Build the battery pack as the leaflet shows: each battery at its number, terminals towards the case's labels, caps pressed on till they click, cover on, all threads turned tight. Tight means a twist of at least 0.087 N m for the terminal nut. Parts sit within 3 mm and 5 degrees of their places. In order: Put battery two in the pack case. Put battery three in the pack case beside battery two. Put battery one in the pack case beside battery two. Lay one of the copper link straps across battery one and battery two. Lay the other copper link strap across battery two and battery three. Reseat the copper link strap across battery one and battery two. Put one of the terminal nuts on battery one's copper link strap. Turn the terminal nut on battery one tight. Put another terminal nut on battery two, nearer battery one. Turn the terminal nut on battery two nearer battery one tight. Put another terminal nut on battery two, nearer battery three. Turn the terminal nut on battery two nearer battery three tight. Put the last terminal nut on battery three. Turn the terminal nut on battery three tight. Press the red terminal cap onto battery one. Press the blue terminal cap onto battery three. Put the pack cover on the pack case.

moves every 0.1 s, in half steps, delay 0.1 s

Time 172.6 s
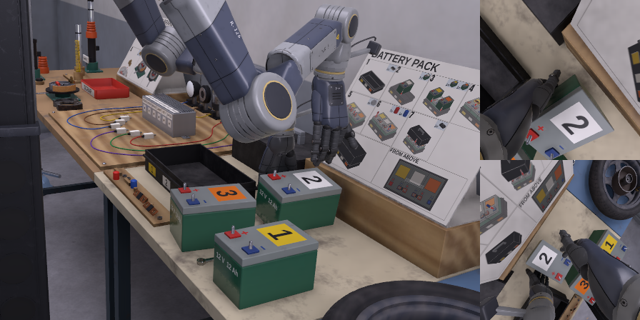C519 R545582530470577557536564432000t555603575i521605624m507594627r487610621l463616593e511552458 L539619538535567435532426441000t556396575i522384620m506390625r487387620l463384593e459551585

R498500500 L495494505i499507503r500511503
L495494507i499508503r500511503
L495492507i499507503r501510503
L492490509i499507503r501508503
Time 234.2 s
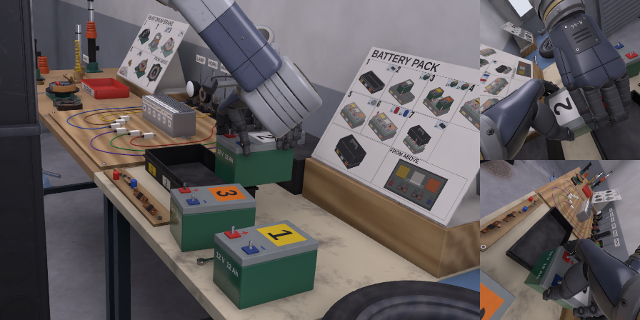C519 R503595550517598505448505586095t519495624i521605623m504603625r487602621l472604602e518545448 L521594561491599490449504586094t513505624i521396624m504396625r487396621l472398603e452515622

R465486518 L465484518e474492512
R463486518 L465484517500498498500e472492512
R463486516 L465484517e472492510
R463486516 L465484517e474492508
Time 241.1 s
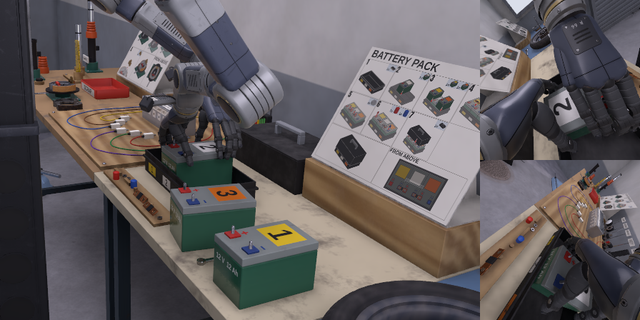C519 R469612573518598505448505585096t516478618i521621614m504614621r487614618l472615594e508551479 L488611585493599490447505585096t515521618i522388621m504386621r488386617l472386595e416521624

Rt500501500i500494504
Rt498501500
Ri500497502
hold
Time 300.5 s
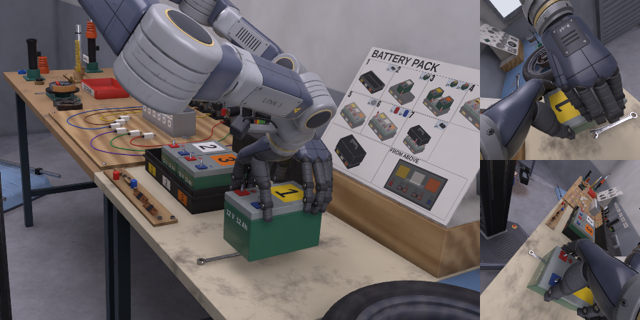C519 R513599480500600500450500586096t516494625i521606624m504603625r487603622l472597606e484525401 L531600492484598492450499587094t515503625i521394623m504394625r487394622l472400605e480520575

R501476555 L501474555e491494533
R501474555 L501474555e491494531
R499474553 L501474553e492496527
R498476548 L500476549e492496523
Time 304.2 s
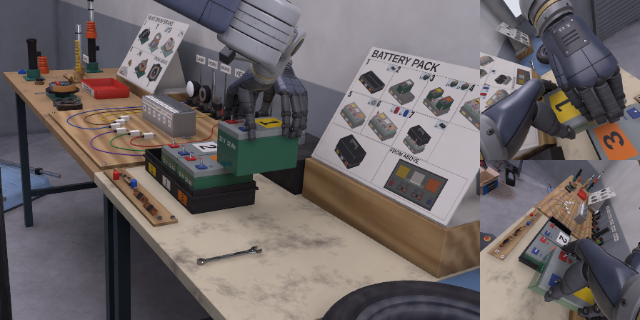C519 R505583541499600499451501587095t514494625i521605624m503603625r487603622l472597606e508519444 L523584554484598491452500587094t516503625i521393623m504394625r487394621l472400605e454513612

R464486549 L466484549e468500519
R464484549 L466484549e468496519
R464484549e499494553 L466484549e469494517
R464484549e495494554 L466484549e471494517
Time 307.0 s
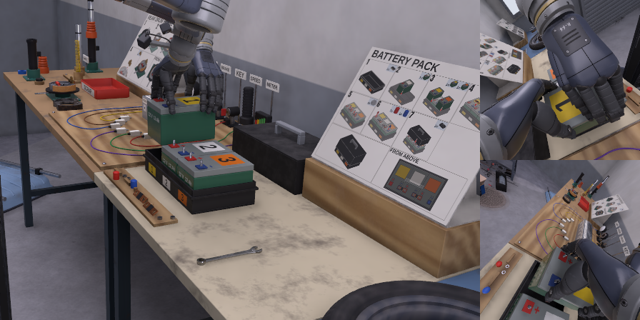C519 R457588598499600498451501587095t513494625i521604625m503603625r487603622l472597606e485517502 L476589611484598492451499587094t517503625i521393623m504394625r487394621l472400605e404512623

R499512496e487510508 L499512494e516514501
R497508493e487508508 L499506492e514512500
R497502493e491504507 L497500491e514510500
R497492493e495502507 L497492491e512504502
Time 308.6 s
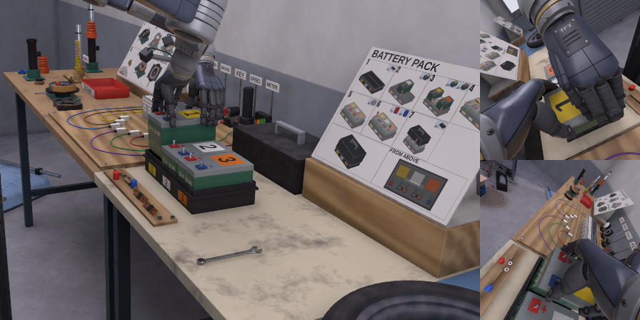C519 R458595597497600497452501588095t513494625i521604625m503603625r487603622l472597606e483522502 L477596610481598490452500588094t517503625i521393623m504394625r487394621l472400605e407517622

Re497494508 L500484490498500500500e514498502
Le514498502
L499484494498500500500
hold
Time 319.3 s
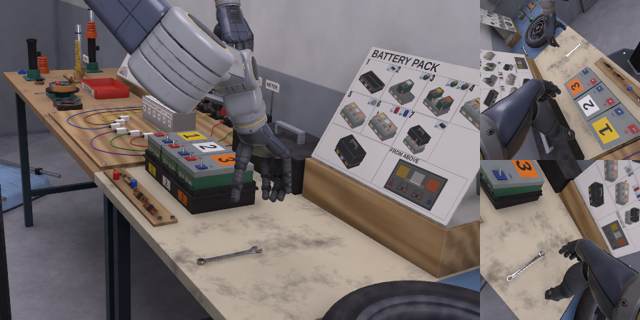C519 R513599486493597475565523572085t515497624i521597626m504596625r488598621l473597606e486527404 L494559586488597523454474585085t515503624i521403625m504403625r488402622l473406607e420520621

R481468456509532493500e442504458
R482468461511530492500e441502464
R485466465511528492500
R486466471509526493500
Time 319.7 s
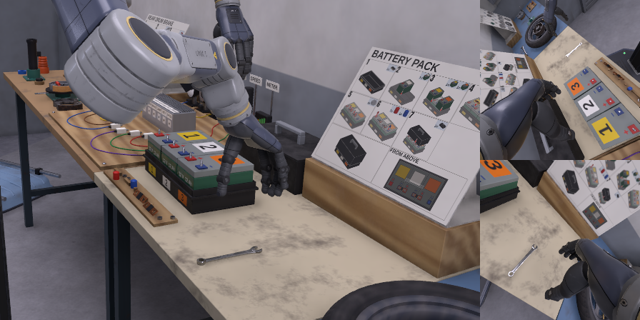C519 R509592477494599485582514555085t515497624i521597626m504596625r488598621l473597606e471528393 L494559586488597523454474585085t515503624i521403625m504403625r488402622l473406607e420520621

R488470476509524493500
R489472480509522493500
R489474482509518495500
R490476484507516495500
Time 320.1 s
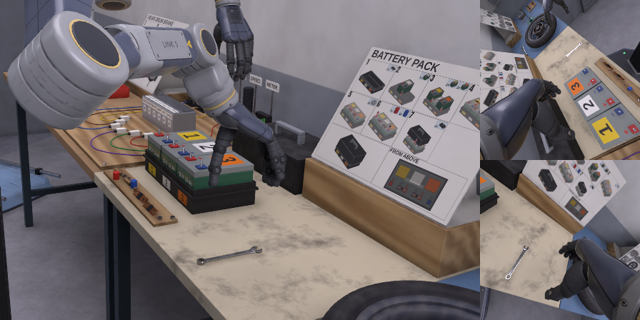C519 R507584471497600495592505538085t515497624i521597626m504596625r488598621l473597606e458529388 L494559586488597523454474585085t515503624i521403625m504403625r488402622l473406607e420520621

R494480489507514495500
R495484493505510497500e489496494
R495490493502506498500e495494495
R496494497
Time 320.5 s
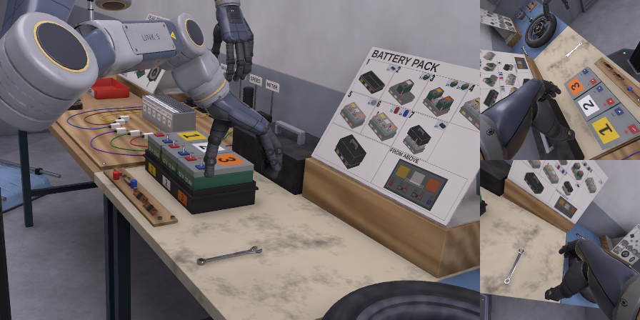C519 R506580469500600499595500530085t515497624i521597626m504596625r488598621l473597606e454529387 L494559586488597523454474585085t515503624i521403625m504403625r488402622l473406607e420520621

R498498500
hold
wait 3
R498500498
R500500498
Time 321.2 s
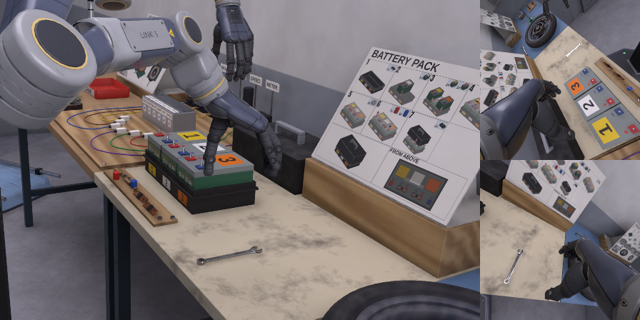C519 R506580469500600500596500529085t515497624i521597626m504596625r488598621l473597606e453528387 L494559586488597523454474585085t515503624i521403625m504403625r488402622l473406607e420520621

R500500498
hold
hold
B499501501
B496507505
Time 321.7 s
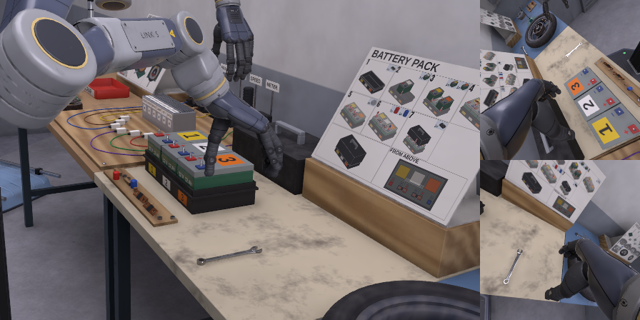C519 R506580469500600500596500529085t515497624i521597626m504596625r488598621l473597606e453528386 L494559586488597523454474585085t515503624i521403625m504403625r488402622l473406607e420520621

B491516511
B485526518
B480535524
B475543529
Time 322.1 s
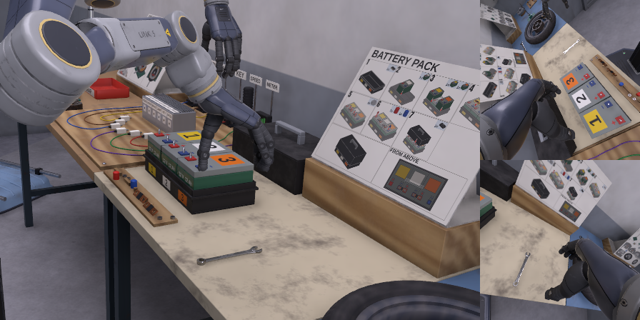C519 R501580479500600500594500533085t515497624i521597626m504596625r488598621l473597606e452528393 L484559596486596523451473583085t515503624i521403625m504403625r488402622l473406607e411520627

B472549533
R498500500 B469553537
B467555539
B467555539
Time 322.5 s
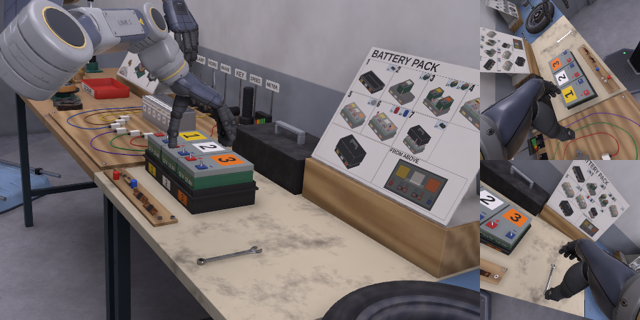C519 R481580512500600500590500544085t515497624i521597626m504596625r488598621l473597606e442528422 L450559626484597521441474577085t515503624i521403625m504403625r488402622l473406607e371520648

B468553537
B470550535
B473546532
B477539528
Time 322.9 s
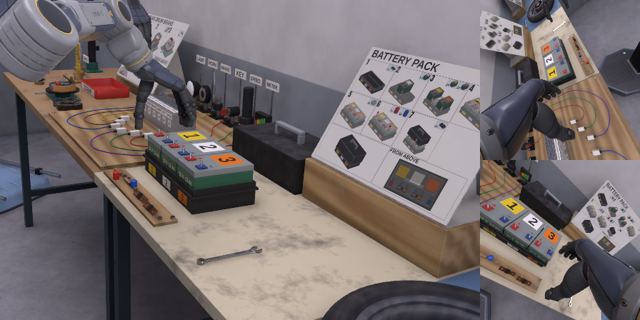C519 R463580536500600499585500552085t515497624i521597626m504596625r488598621l473597606e434528440 L420559646483597519434474571085t515503624i521403625m504403625r488402622l473406607e344520659

B482531522
B488522515
B493512508
hold
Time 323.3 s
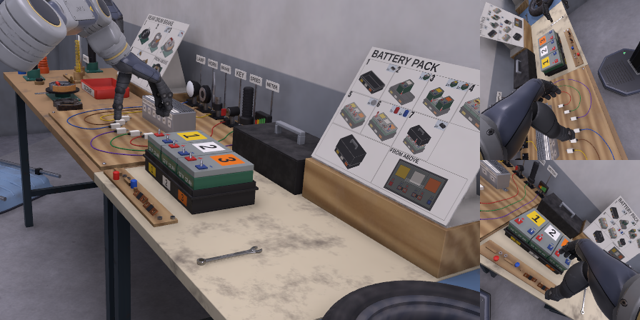C519 R450580549500600499582500557085t515497624i521597626m504596625r488598621l473597606e427528454 L401559657482597518430475566085t515503624i521403625m504403625r488402622l473406607e322520666

hold
hold
hold
hold
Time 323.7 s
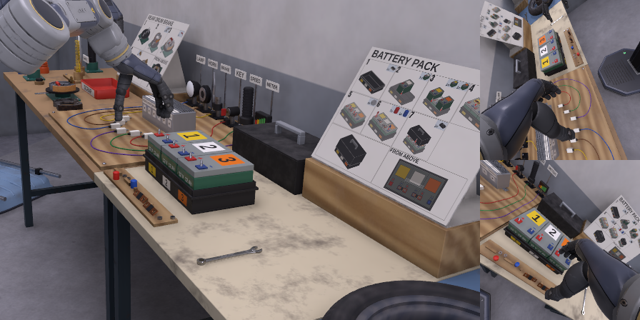C519 R451580548500600500582500557085t515497624i521597626m504596625r488598621l473597606e426528454 L402559656481596518430474566085t515503624i521403625m504403625r488402622l473406607e321520666

hold
hold
hold
hold
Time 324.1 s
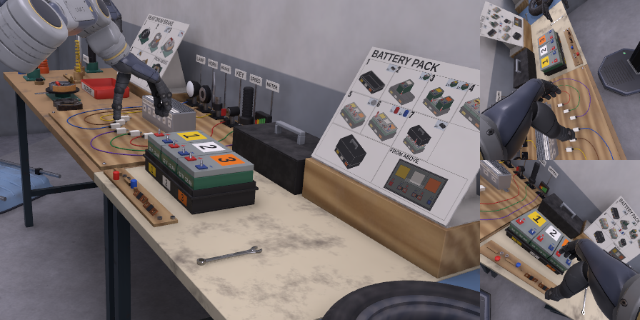C519 R450580549500600500582500558085t515497624i521597626m504596625r488598621l473597606e426528454 L401559657481597518430474566085t515503624i521403625m504403625r488402622l473406607e320520666

R498504498 L498502498
R498514500e500516500 L498514500e500516500
R498530500e502532500 L496532499e502532500
R498542500e500542500 L498544498e502542500
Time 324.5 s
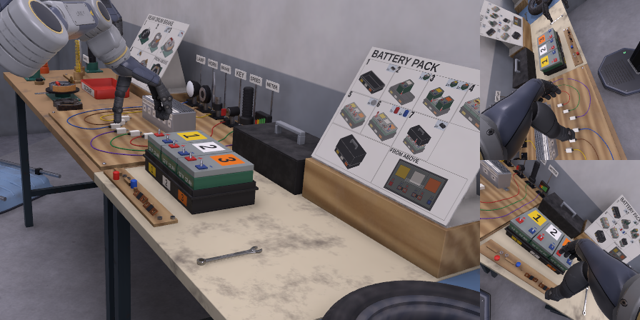C519 R450584549500600500582500558085t515497624i521597626m504596625r488598621l473597606e426532454 L401563657481597518430474566085t515503624i521403625m504403625r488402622l473406607e320523666

R498546498e500542500 L500544498e502542500
R498540498e500542500 L498538498e502540500
R498526498e504534501 L498524500e502532502
L498508500
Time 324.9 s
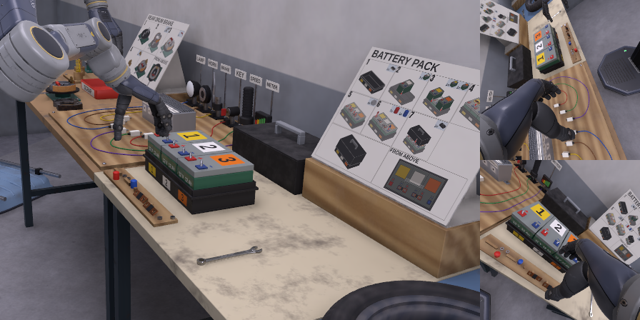C519 R450592549500600500582500558085t515497624i521597626m504596625r488598621l473597606e426539454 L401571656481597518430474566085t515503624i521403625m504403625r488402622l473406607e320530666

hold
hold
hold
hold
hold
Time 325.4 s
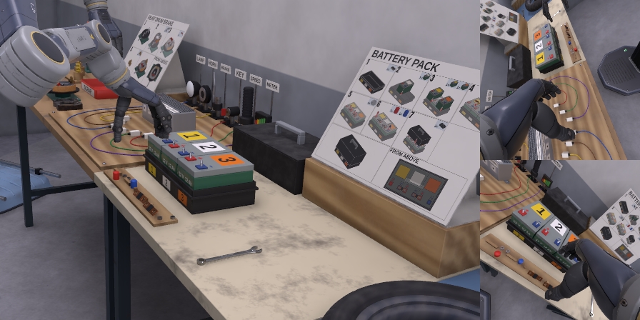C519 R450593549500600500582500558085t515497624i521597626m504596625r488598621l473597606e426541454 L401571657481597518430474566085t515503624i521403625m504403625r488402622l473406607e320532666

Rt500498500i499502500m500491499r500496500
Rt500496499i497505499m500472490r499479496l501489503
Rt500493499i495507498m501454470r501453479l504460499
Rt500493499i495507498m502458456r502449456l507443475
Rm502476464r502466454l505455452
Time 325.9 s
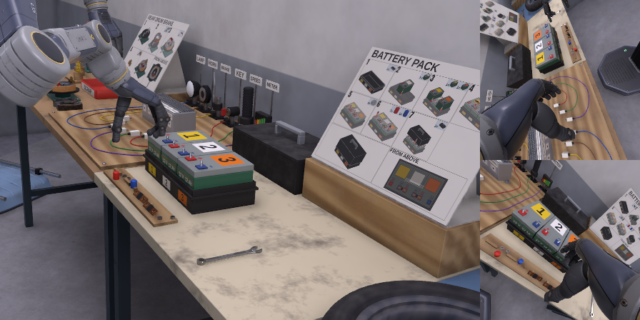C519 R450593549500600500582500558074t515491624i518602625m505558606r488562610l475570611e426541454 L401571657481597518430474566085t515503624i521403625m504403625r488402622l473406607e320532666

Rm501493481r501488469l502482457
Rm501498493
Rm500499495l500502493
Rr500500498
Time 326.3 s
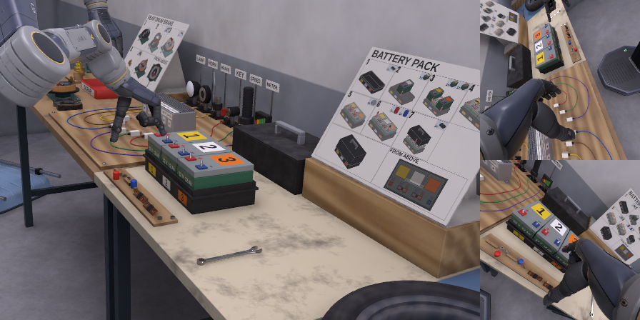C519 R450593549500600500582500558072t515488623i515606624m506544578r490540570l479538563e426541454 L401571657481597518430474566085t515503624i521403625m504403625r488402622l473406607e320532666

Rr500500498l500501497
Rr500500498
Rr500500498
Rr500500498
Re494506501
Re473528504
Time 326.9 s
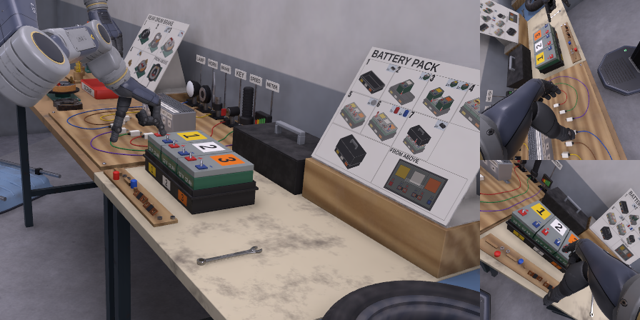C519 R450593549500600500582500558072t515488623i515606624m506543575r490540567l478539560e426541454 L401571657481597518430474566085t515503624i521403625m504403625r488402622l473406607e320532666

Re450546508
Re441552513
Re440552519
Re440550522
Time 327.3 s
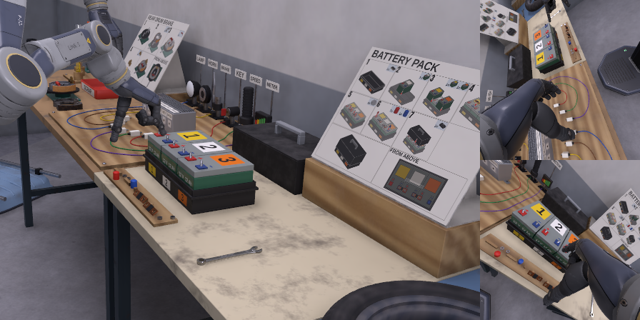C519 R450593549500600500582500558072t515488623i515606624m506543575r490540567l478539559e417549456 L401571657481597518430474566085t515503624i521403625m504403625r488402622l473406607e320532666

R498500498500498500500t500504501i500495501e452538520
R498500498500488500500t500511501i500488502e492500497
R500500500500474500500i500488501e539454470
R500500500500458500500t500511499i500486494e564422456
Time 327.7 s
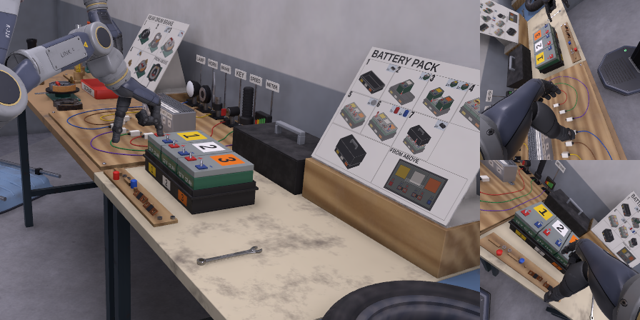C519 R450593549500600499578500563060t515495624i515597625m506543575r490540567l478539559e408555458 L401571657481597518430474566085t515503624i521403625m504403625r488402622l473406607e320532666

R500500498500444500500t500510494i500488489
R498500498500436500500t500512488i501487483
R498498500502432500500t501512484i501489488e576390482
R498498502502432500500t501511487i501489493e577392499
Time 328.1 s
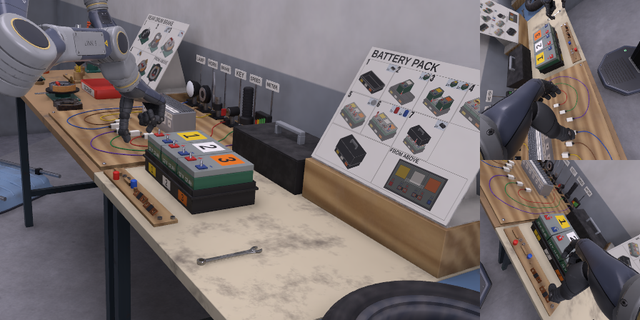C519 R450593549500600499544501590037t515510616i516580611m506543575r490540567l478539559e423536450 L401571656481597518430474566085t515503624i521403625m504403625r488402622l473406607e320532666

R500498500502432500500t501513493i501490499e573402514
R502498500502434500500i501495499
R502498500502434500500t501510499i501495500
R500500500500434500500t500501500i500498499
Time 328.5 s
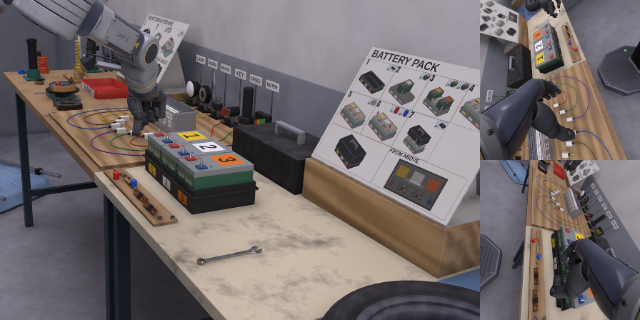C519 R451593549501600499494501600018t517523607i517569608m506543575r490540567l478539559e438515452 L401571657481597518430474566085t515503624i521403625m504403625r488402622l473406607e320532666

R496500501502432502500t500500499i501494498m500500498r500501498l501500499
R496498501502430502500t500499500i500497500m500501500r500500499l501500500
R496498499500430500500t501503500
R498500500500430500500i499501501m500500501e546502552
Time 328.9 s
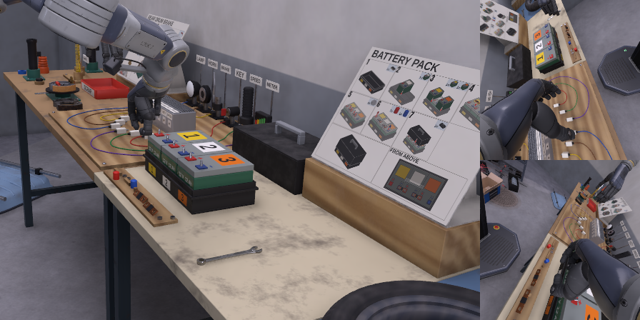C519 R451593550500600500445500584014t517525606i518565607m506543574r490540566l479539559e444519458 L401571656481597518430474566085t515503624i521403625m504403625r488402622l473406607e320532666

R498500500500430500500t501505498i501495498m500500499r500500499l500500499
R498500500500432500500t500502500i500500501m500499500r500501500l500500501
R496500499500432500500t500502499i501497499m500500499r500500499l500500499
R496500499500432500500t499499501i499502501m500500501r500500501l500500501e540490565
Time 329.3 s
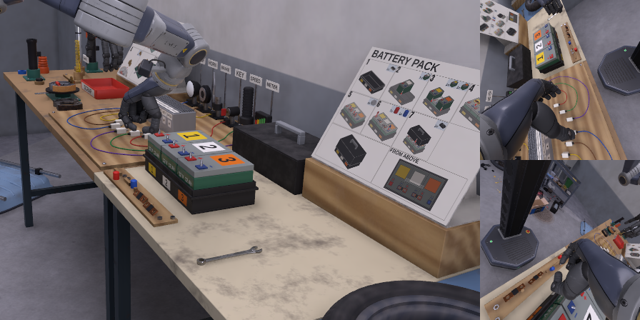C519 R450593550500600500410500544009t518529606i518563607m506543574r490540566l479539559e453520470 L401571657481597518430474566085t515503624i521403625m504403625r488402622l473406607e320532666

R498500500498432498500t500499500
R498508498498432498500
R498520498500432500500e525500567
R498542498500436500500e521506568
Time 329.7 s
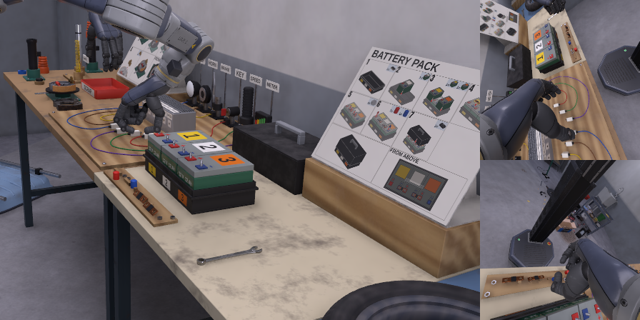C519 R450594550500600500400500493010t518529606i518564608m506543574r490540566l478539560e461519484 L401571657481597518430474566085t515503624i521403625m504403625r488402622l473406607e320532666

R498562500500442500500
R496576499500456500500
R496582497500470498500
R498578498500476498500e495534542
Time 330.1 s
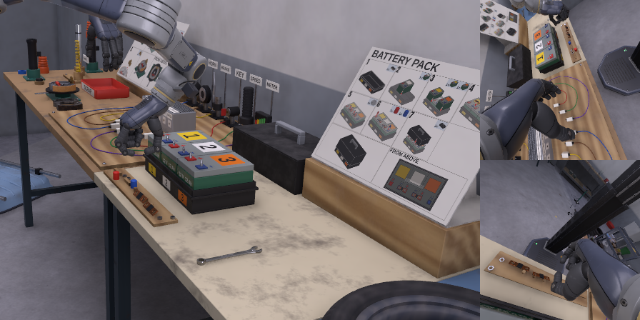C519 R450609550499600500410500456010t518529606i518564608m506543574r490540566l478539560e463523497 L401571657481597518430474566085t515503624i521403625m504403625r488402622l473406607e320532666

R498570498500480500500e495528542
R498554498500484500500
R498536498500490498500
R498516498500496498500
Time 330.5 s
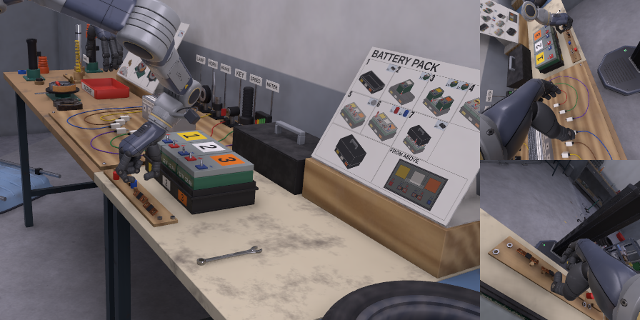C519 R450623550500600500418500443010t518529606i518564608m506543574r490540566l478539560e462530505 L401571657481597518430474566085t515503624i521403625m504403625r488402622l473406607e320532666

hold
hold
hold
hold
R500512500
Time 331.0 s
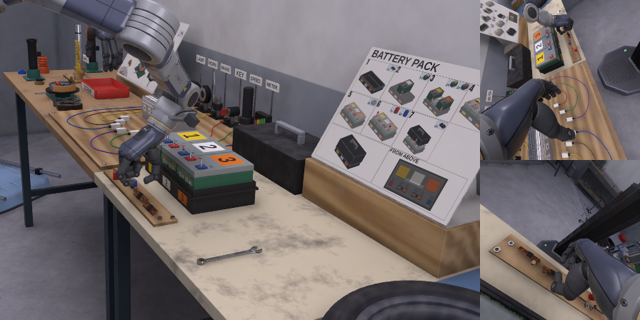C519 R450624550500600500418500443010t518529606i518564608m506543574r490540566l478539560e461531506 L401571657481597518430474566085t515503624i521403625m504403625r488402622l473406607e320532666

R498526500500498500500
R498530500
R498528500
R498524500
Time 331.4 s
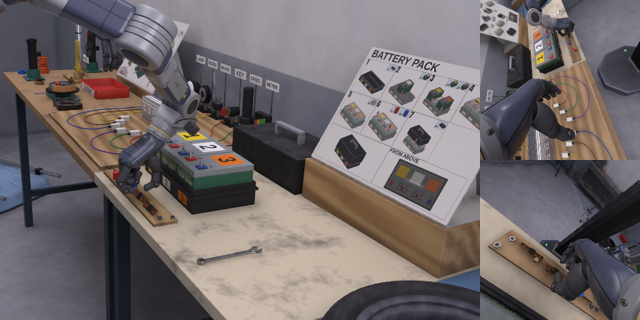C519 R450629550500600500419500442010t518529606i518564608m506543574r490540566l478539560e460534508 L401571657481597518430474566085t515503624i521403625m504403625r488402622l473406607e320532666

R498518500
R500510498
hold
hold
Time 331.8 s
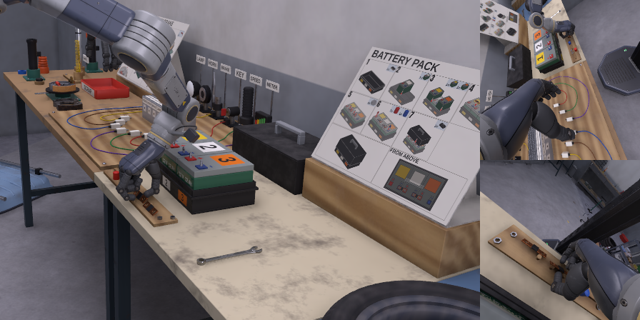C519 R450633550500600500419500442010t518529606i518564608m506543574r490540566l478539560e459537509 L401571657481597518430474566085t515503624i521403625m504403625r488402622l473406607e320532666

hold
Rt500505500i501495500
hold
Ri501495500
Ri500495500
Rt500501500i500495500
